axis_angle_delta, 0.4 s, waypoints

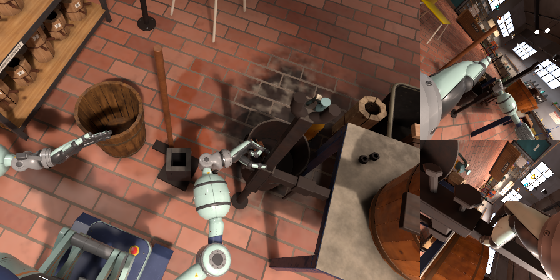R 720 -479 719, -2 -100 2, 100 -2 -2, 18, tips 23 24 124, 14 70 125, 7 44 63, -10 42 57. L 469 46 799, -10 -100 0, -99 10 3, 28, tips 55 -104 75, 26 -140 101, 5 -154 102, -18 -145 97. Camera 291 -354 1719, 39 8 -92, 36 -93 7

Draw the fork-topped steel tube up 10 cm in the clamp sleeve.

right position: -0.1 0.0 -0.2; rotation: -0.34 -0.94 -0.01 0.8; gripper: 1.9; thumb: -0.1 -0.2 0.0; index: 0.0 0.1 0.0; middle: 0.0 0.0 0.1; ring: 0.0 0.0 0.1
left position: -0.1 0.1 0.1; rotation: 0.12 0.18 -0.98 0.3; gripper: 2.9; thumb: 0.0 0.0 0.0; index: 0.1 -0.2 -0.3; middle: 0.0 0.0 0.0; ring: 0.0 0.0 0.0
